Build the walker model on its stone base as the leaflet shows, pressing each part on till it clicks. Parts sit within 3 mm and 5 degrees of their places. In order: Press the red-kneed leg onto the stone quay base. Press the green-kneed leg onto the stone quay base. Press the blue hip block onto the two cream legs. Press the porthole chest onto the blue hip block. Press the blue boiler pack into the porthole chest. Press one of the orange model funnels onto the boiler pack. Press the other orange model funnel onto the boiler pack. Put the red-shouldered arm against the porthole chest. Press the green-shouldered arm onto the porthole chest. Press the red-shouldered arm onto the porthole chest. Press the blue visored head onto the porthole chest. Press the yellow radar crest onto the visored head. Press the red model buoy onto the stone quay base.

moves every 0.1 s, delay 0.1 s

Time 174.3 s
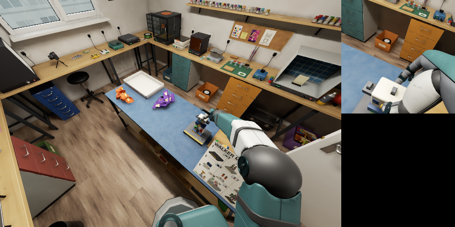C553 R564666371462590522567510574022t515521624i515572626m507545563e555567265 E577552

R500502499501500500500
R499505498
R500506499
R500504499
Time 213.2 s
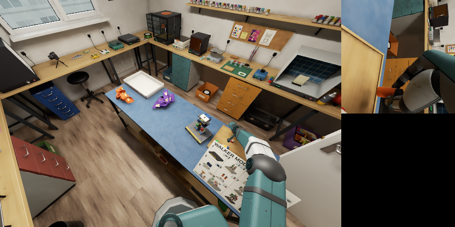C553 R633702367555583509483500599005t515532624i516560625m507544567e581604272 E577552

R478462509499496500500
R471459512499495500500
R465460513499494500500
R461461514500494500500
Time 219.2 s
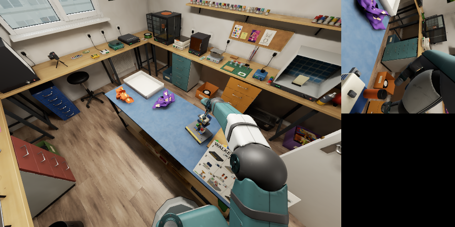C553 R570652383540590519462498592021t515522625i515572625m507544574e553569267 E577552

R505488503496522519500t500505500i500494500
R505493502497522519500t500505500i500494500
R505499501497521517500t500505500i500495500
R505504501497518514500t500505500i500494500
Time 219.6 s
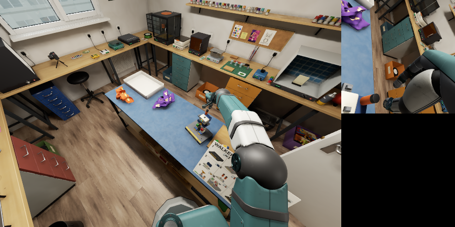C553 R570647383518598505492497600011t515529625i515566626m507544574e554572268 E577552

R504511502498513510500t499505500i500494500
R503516501499509506500t499505500i500494500
R501512500500505503500t500505500i501493500
Rt500505500i501493500
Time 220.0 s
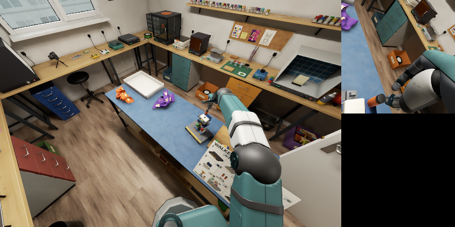C553 R571651384502600499513500599002t515535625i516560626m507544574e556576270 E577552

R500500499500500500500t500505500i501493500
Rt500506500i501495499
Rt500504498i501494498
R500501500t501510497i502490497m500500498
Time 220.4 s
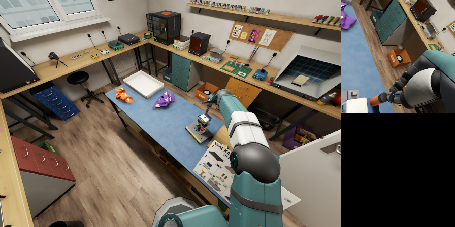C553 R571652384501600499515501599000t515540625i517552626m507544574e556576271 E577552

R500506500t500504499i500499500
R500511500m500500499
R501512500t501506498i500498499
R501510500t501506498i501496499m500500499
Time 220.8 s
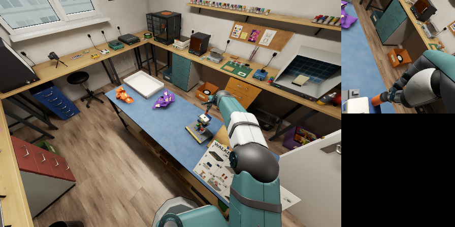C553 R571655384501600499515501599000t515540625i517552626m507544572e556577271 E577552

R500509499
R500508499i501495498m500500497
R500511499t501508498i501490497
R500515500i501489496
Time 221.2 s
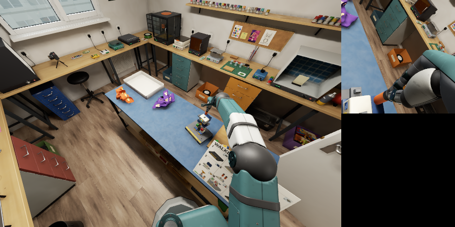C553 R571657384501600500515500599000t515541625i517552626m507544571e556578272 E577552

R500517499t501509497
R500517499
Rt502511496i502489496m500500499
Rt502513496i502488495m500500498
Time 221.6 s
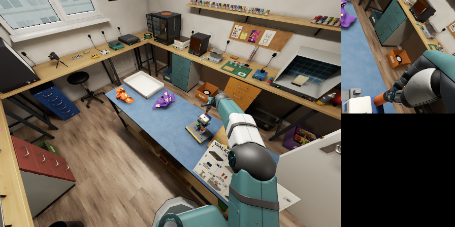C553 R572658385502600501515498599000t514540625i517551626m507544569e557579273 E577552

Rt502514496i502487495
R500517498t502515495i502486494m500500498
Rt503516495i503485494m500501498
Rt503517494i503484493m500501498
R500516498i503483493m500501498
R498509498t501519493i501481492m500500498
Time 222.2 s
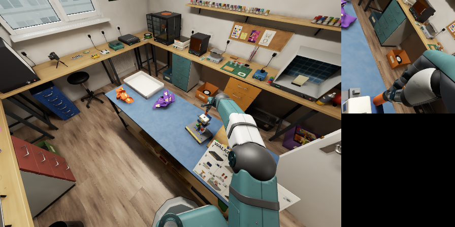C553 R572658385502600502515498599000t516540625i519551626m507545566e557579273 E577552

R498501498
R499492499
R500485499m500500499
R500486499t502502499i500501500m500500502
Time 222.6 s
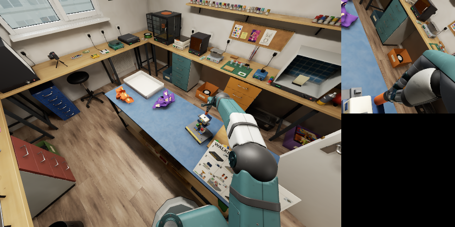C553 R571657384501600499515500599000t513541625i517549625m507545564e556578271 E577552

Rm500499505
R501499500t502507498i500497499m500499507
Rt503519493i503483493m500500502
Rt503519493m500501498
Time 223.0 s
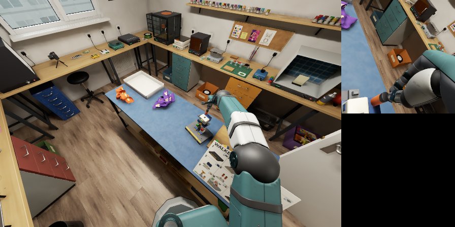C553 R571653384501600499515501599000t514541625i517552626m507544568e556577271 E577552

Rt503517494m500500497
Ri502484494m500500497
R506499499500501500500t502507497i501493497m500500497
R517498495500503501500t502502499i499498499
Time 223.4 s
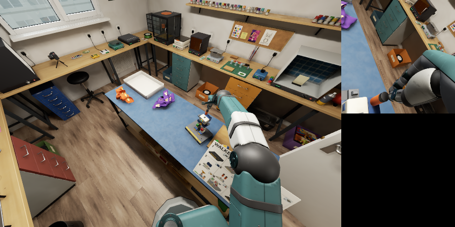C553 R571653384501600499515501599000t514543624i519551626m507544566e556577271 E577552

R530499491501507502500t501501499m500500501
R543504486502512503500t501503499i499497499m500500503
R551508482503515504500t501502499i500498500
R555511479503516505500t501493500i500507501m500499504
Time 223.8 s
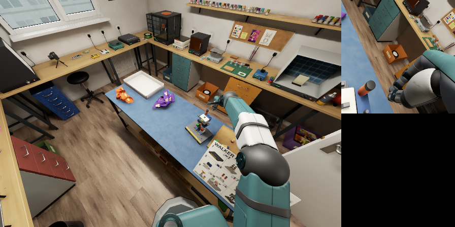C553 R583653381499600501524500597000t514542624i518552626m507544566e561575269 E577552

R556512476503517505500t501483500i499516501m499500506
R557514474504517505500t501481500i498522501m499500506
R556514472504517505500t500486500i497516499m500500505
R555515470504517505500t500494500i498507498
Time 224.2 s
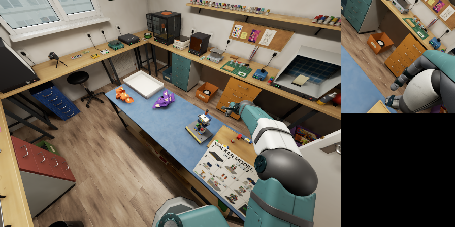C553 R605658372492599507547498588010t515529624i517564627m506544572e570573265 E577552

R553516469504517505500
R552517467504517504500
R551517465504517504500
R550518464505517504500
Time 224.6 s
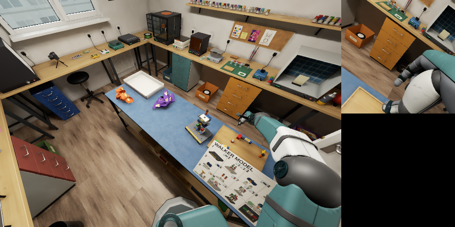C553 R626665360488598515568497574020t515523624i515571625m507543575e579572260 E577552

R548519462505517504500
R546520461505517504500i500499500
R545521460505516504500
R543523458505516503500t501501500
